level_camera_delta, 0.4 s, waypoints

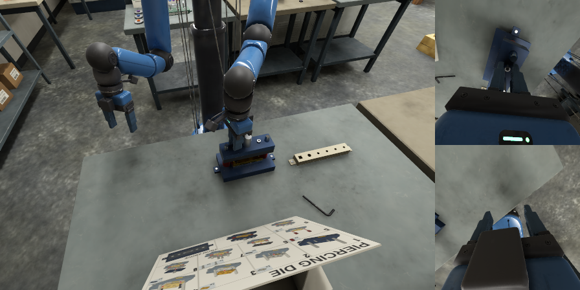R -336 495 500, -5 98 -20, -96 0 28, 70. L 44 511 427, 0 100 -1, -43 1 90, 18. Base. Camera 645, -2 77 64, 100 3 0

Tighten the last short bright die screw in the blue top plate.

R500500500 L500501501500499500482 B500500500
